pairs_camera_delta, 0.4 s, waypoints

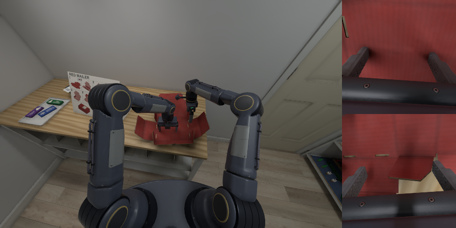R 128 9 801, 1 77 64, -3 -64 77, 110. L -20 109 774, 0 66 75, 100 0 0, 100. Base. Head 0 49. Camera 668, 0 -66 -75

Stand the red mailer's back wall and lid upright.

R: position x=+1 y=+2 z=-14 rotation rx=-1.0 ry=+0.0 rz=-0.1 grip=-1 | L: position x=-1 y=+11 z=+11 rotation rx=-0.2 ry=+0.1 rz=+0.1 grip=+1 | base forward=+0 left=+0 turn_left=+0.0
